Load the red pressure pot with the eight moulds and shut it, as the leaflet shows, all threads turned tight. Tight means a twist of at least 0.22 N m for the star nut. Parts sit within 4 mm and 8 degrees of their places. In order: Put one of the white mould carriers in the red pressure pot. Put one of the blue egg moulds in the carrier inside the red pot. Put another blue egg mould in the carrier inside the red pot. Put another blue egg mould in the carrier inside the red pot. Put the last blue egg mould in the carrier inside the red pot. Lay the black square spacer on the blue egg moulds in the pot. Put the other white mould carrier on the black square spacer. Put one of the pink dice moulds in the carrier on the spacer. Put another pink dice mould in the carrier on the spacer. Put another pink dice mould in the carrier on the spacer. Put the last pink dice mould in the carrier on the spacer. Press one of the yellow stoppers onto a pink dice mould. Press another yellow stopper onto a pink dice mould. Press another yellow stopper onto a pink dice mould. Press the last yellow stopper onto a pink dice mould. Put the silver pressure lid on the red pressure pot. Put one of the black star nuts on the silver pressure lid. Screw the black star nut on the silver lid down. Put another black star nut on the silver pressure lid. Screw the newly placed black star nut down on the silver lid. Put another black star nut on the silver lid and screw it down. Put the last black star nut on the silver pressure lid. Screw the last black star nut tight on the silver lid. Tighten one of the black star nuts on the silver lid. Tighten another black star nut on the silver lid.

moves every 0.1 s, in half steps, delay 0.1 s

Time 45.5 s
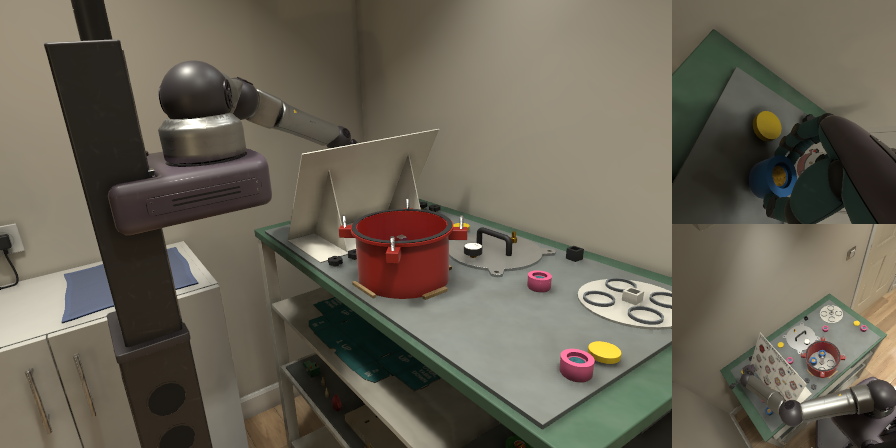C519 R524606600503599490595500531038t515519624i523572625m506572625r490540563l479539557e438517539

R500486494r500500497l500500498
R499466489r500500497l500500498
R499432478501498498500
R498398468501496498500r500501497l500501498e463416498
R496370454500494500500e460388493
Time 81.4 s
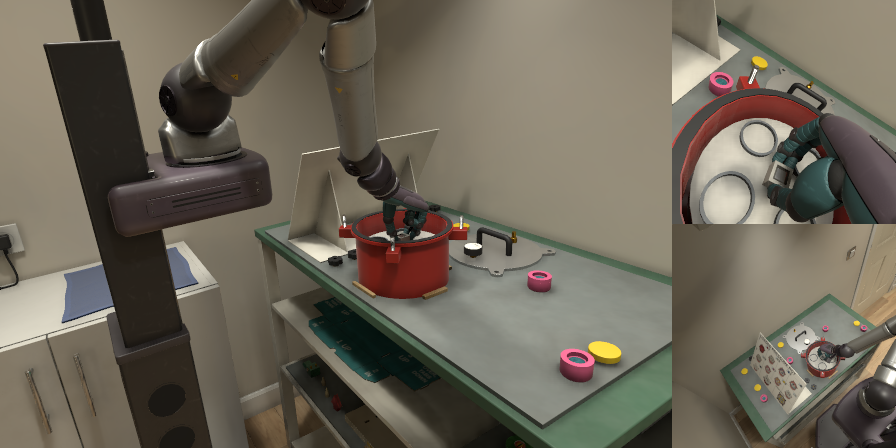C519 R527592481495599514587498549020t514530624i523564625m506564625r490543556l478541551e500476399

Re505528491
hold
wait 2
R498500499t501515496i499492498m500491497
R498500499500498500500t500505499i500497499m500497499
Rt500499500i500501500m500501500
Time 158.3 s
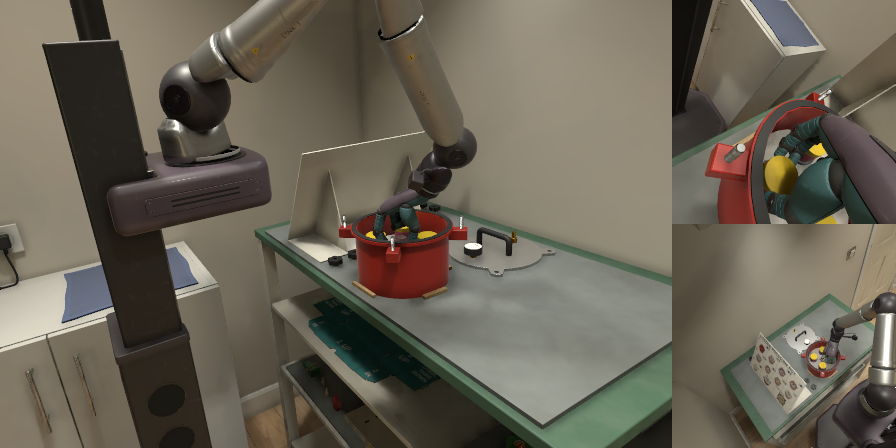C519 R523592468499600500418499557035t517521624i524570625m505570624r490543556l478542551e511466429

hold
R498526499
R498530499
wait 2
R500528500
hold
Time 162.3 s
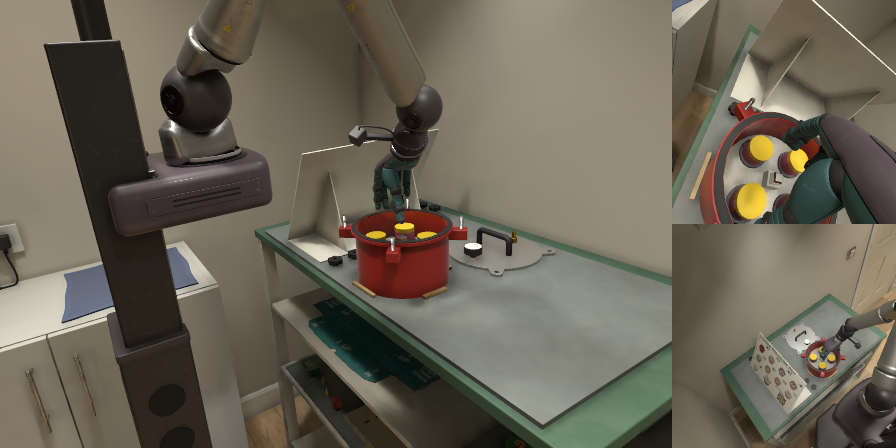C519 R521573472500600500474500597094t515492624i522601625m505601626r487565618l477549600e492447422

Rr501516498l500523495
Rr500509498l501509496
R510500508501506498500t500512501i500484501m500488500r500493498l502490504
R535498520501516498500l500490504
R566498537501530496500t500514501i500486501m500488500r500488500l500489504e519508519
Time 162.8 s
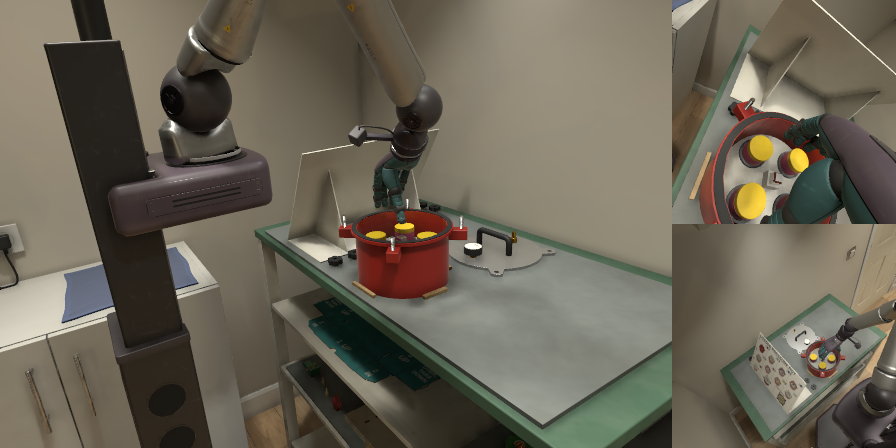C519 R521573472500600500475500597096t515491624i521601625m504603625r487602622l473599605e492447422

R593498550499542496500t500513500i500487500m500488500r500487500l500488501e527514526
R613502561500552494500t500513500i500488500m500488500r500487500e536520531
R627508568499562491500t500512500i500489500m500488500r500488500l499494499e543526535
R636518573499568491500t500511500i500490500m500488500r500488500l499493499e551534544
R639530576499572491500t500510500i500495500m500488500r500495500l500498499e558544555
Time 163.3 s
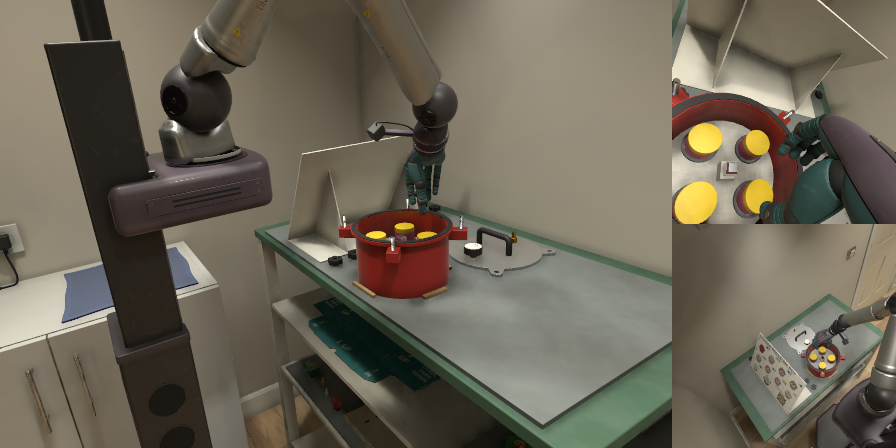C519 R539574482503600499503501600053t515512624i521578625m504582625r488581621l473579610e498450427

R639544578499572491500t500504500i500496500m500495500r500495500l500496500
R634558578497574491500t500503500m500496500r500497500
R627568574497570491500i500498500r500497500l500498500
R616578570496566492500t501512498i500493499m500495499
R604578562496558492500t500505499i500497499m500498499r500499500
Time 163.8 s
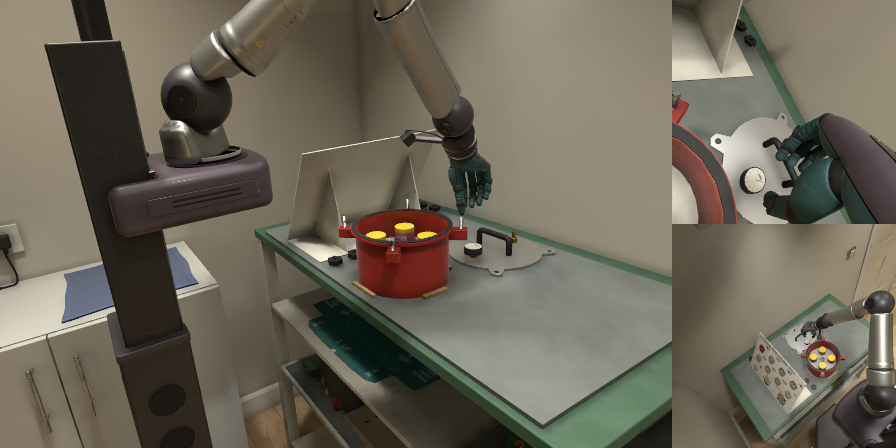C519 R567583497506600495550501587035t515521624i521571625m504571625r488572621l472573609e510460441

R587574554496550494500t500499500i500501500m500501500
R565556540496536494500m500502501
R536532525497522495500
Ri500501500
R504502501
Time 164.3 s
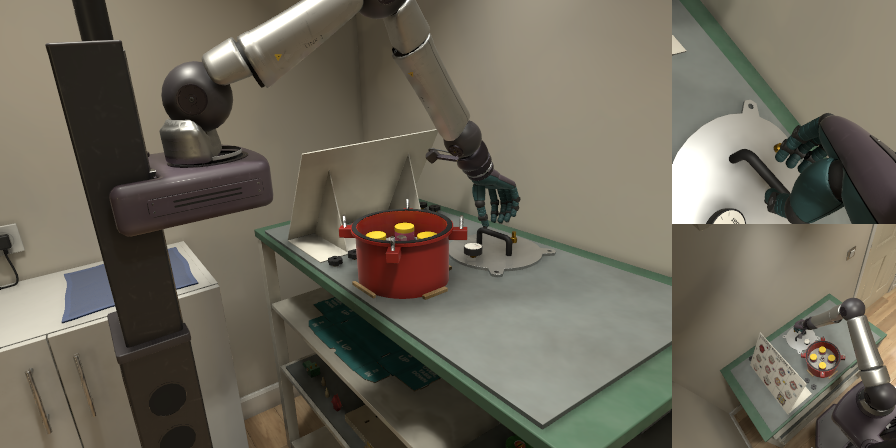C519 R583596507507599490574502567032t515524624i521570625m504571626r488571621l472573609e518473460

hold
R500500500500500500500
hold
hold
hold
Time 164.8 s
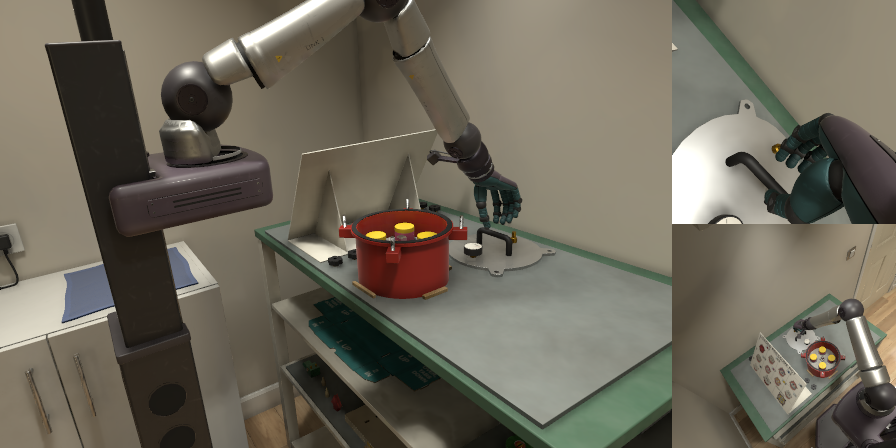C519 R584596507507599490576501565032t515523624i521570625m504571626r488571621l472573609e518474461

R497514497t500504500i500496500m500494499r500495500l500495500
R497532497
R497546497t500504500i500496500m500494500r500495500l500495500
R499548497t500504500i500496500m500496500r500495500l500495500
R499536497i500496500m500496500r500495500l500495500
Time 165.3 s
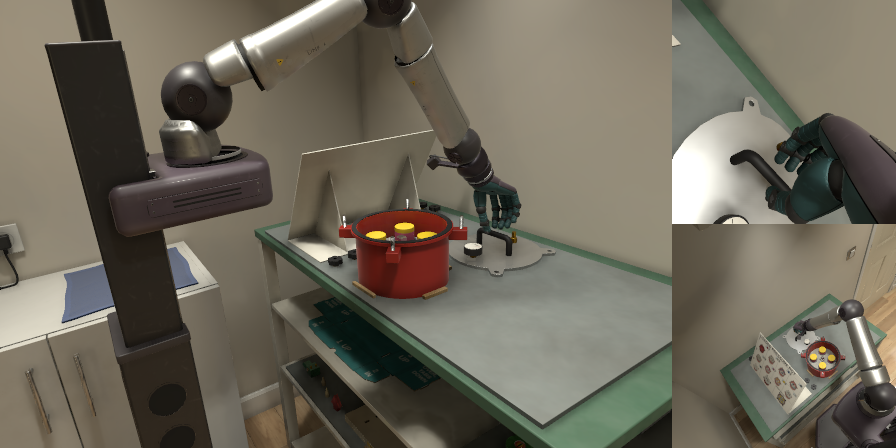C519 R584600507507599490575501566024t515527624i521566625m504565625r488566621l472568609e520477459

R499524497t500504500i500496500m500495500r500495500l500495500
Rt500504500i500496500m500495500r500495500l500495500
Rt500504500i500496500m500495500r500495500l500495500
Rt500504500i500495500m500495500r500495500l500495500
Rt500504500i500495500m500495500r500495500l500495500
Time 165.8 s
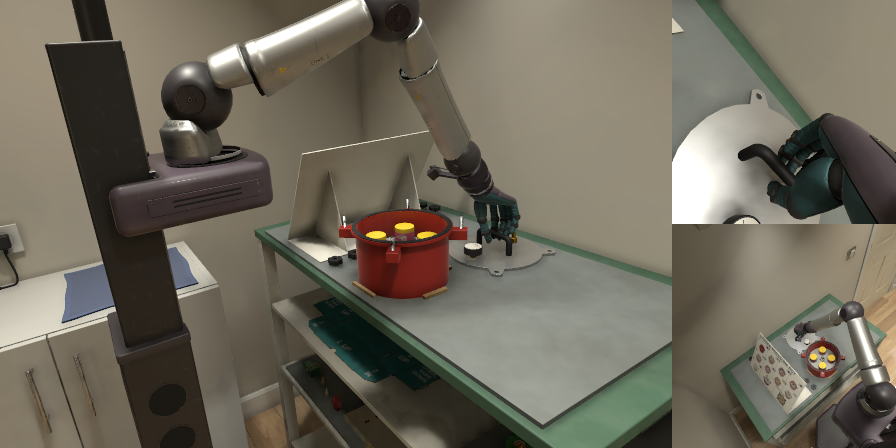C519 R584606507507599490575501566011t515533624i521560625m504558625r488558622l472560609e522482457

Rt499504500i500495500m500495500r500495500l501495500
Rt499504500i500499500m500496500r500496500
Rt500501499i500498499m500499499r500499500l500496500
Rt502517494i499490496m500496497r501496498l500497500
Rt504532484i499481492m501491495r501494497
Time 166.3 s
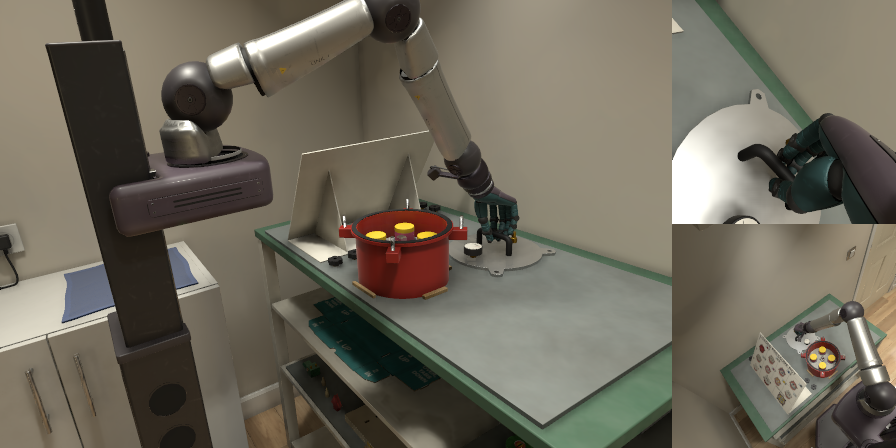C519 R584606507507599490575501566003t515536625i521556626m504553626r487553622l472553609e522483456

Rt506540476i498476488m501488493r501493497
Rt505537477r501493497
R497492501t504536478r501493496l501498499
R499478502500494500500t504534479i496477488m500491495r501492496l502497499
R501456503500484500500t503534480
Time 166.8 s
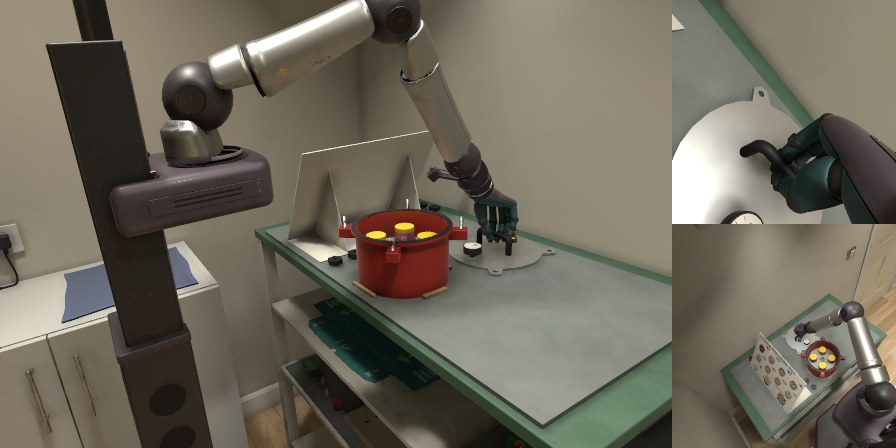C519 R584606507507599490575501566000t517543622i522554625m505550624r488552622l472551609e522483456

R507426504500470500500
R513400506501456498500e470432532
R516374508501442498500e468430532
R515362507501432498500
R504362501500424500500
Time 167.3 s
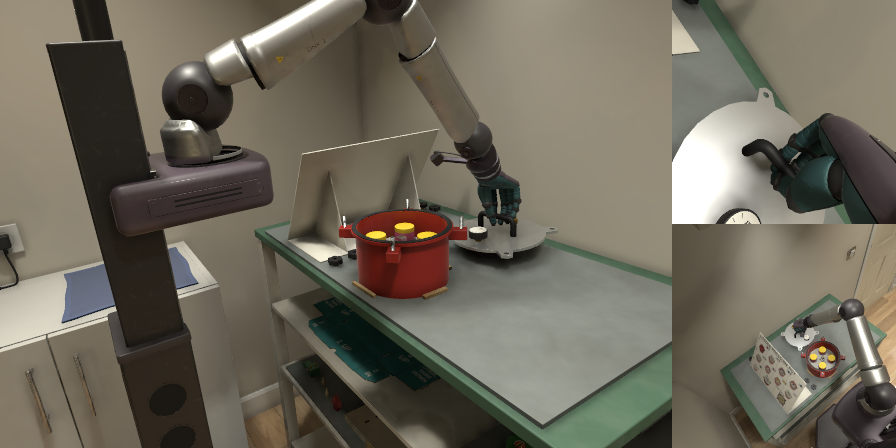C519 R586594508509599492560501580000t517543622i522554625m503548623r487550621l473549609e518474459

R490372492498420499500
R472384482497418501500
R456398475498416499500
R438414465499416502500
R425430458500416500500e485474468
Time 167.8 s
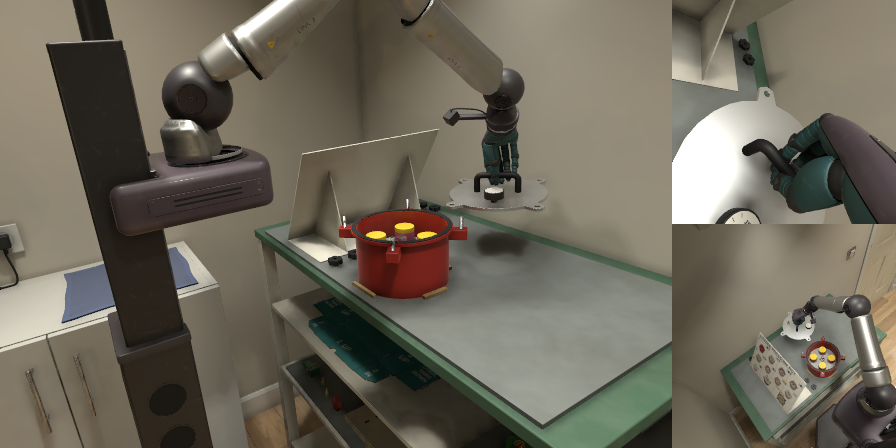C519 R583568507513599498504501600000t517543622i522554625m503548623r487550621l473549609e512462455

R416444455499418502500e485476474
R410456453499418502500e488480479
R406468454499418502500t502534480i497476488m502493497l500499500e488482479
R406476454502416501500e489484484
R406484452502416501500
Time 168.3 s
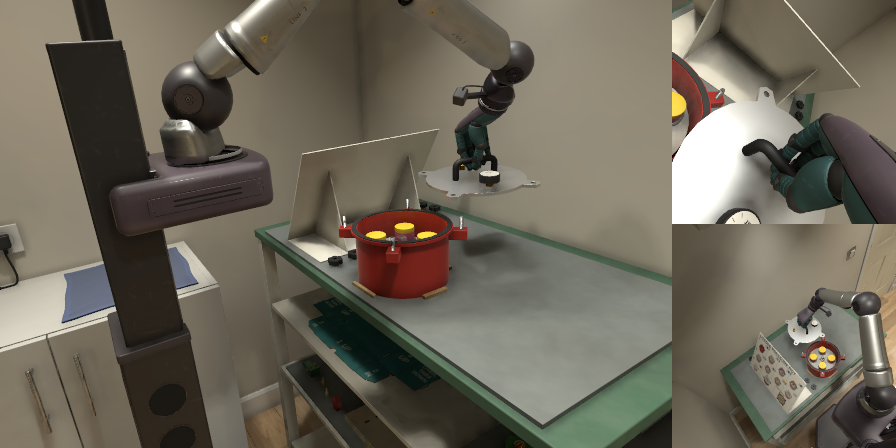C519 R569559499512599504454502589000t517542622i522554625m503548623r487550621l473549609e509458451

R410490455502416501500
R413496458499416502500
R418500462499416502500
R421506465499416502500
R426508469499416502500t501533480m501494496
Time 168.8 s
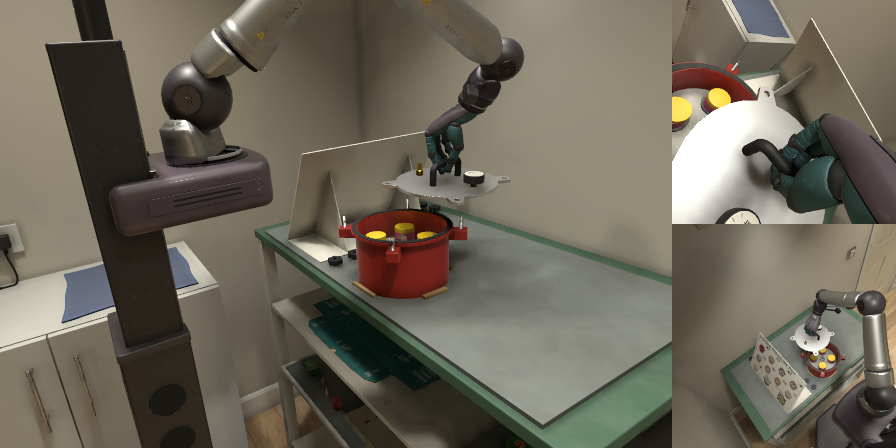C519 R550558490507599510410502544000t517542622i522554625m504548624r487550621l472549609e507454449

R430510470499416502500
R435510472500416500500
R439512475500416500500e503504492
R444512479500418500500t501533481m500495497l501499499e509514472
R449512481499420502500e515522461
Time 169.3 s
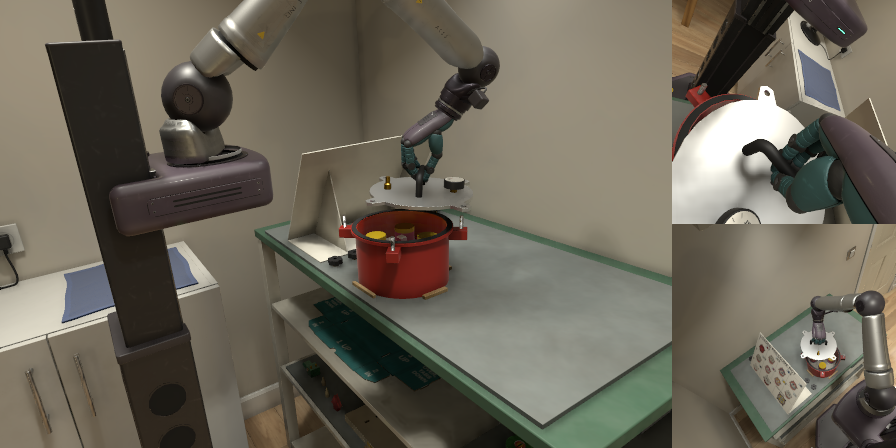C519 R538561485501599512400502494000t517542622i521554625m505548624r487550621l472549609e506453451

R457510484500422500500e516522465
R462508487500428500500e518526464
R467508491500438500500t500533481r502493497l502498499e520532460
R477504492500456500500e518530464
R487500496500474500500e512522477
